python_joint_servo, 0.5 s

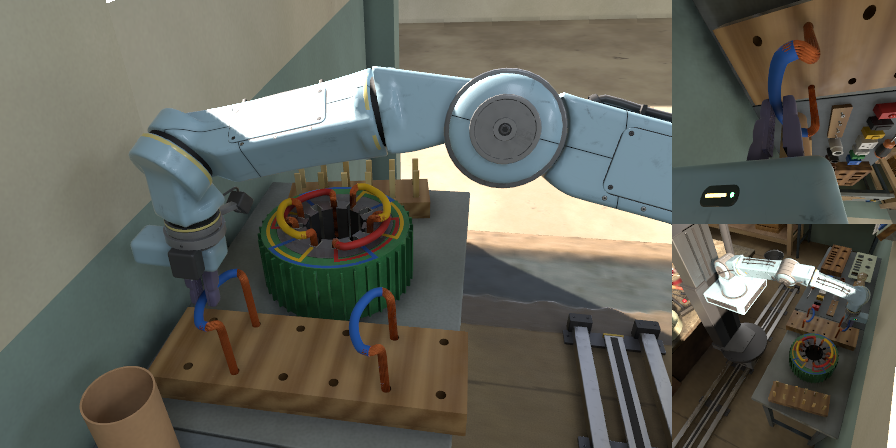R joints 9 70 25 35 -50 90 -113, 785 -28 127, 5 1 -100, -100 -3 -5, 10. Torso joints 536. Base. Camera 475 436 561, 24 -80 -55, -97 -23 -8
arm.servo_j([0.153, 1.226, 0.433, 0.604, -0.876, 1.565, -1.967])
arm.gripper.move(0.010)
torso.move(0.536)
base.move(0.000, 0.000, 0.000)

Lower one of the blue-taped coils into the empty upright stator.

arm.servo_j([0.145, 1.117, 0.377, 0.519, -0.898, 1.796, -2.058])
arm.gripper.move(0.000)
